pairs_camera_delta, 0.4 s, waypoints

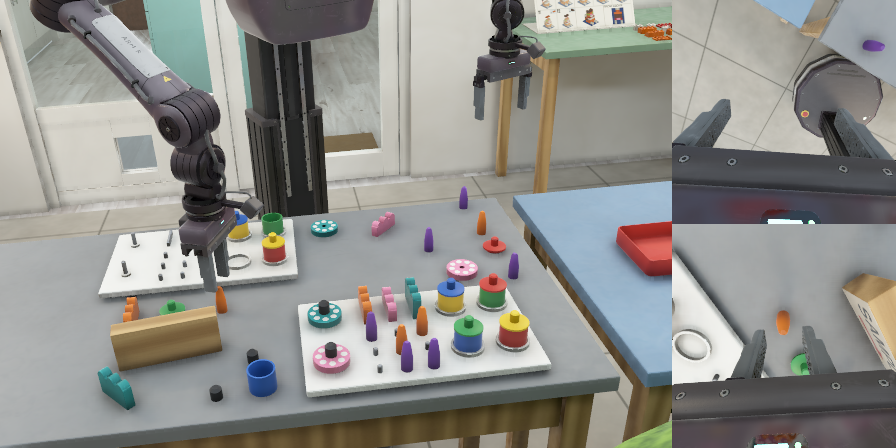R -201 90 1159, 5 88 47, -29 47 -84, 38. L 363 -254 1514, 5 88 47, -88 27 -40, 110. Base. Camera 686, -5 -88 -47

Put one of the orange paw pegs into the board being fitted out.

R: position x=+3 y=+42 z=+24 rotation rx=+0.1 ry=-0.1 rz=+0.1 | L: position x=+0 y=+0 z=+0 rotation rx=+0.1 ry=+0.0 rz=+0.0 | base forward=+0 left=+0 turn_left=+0.0
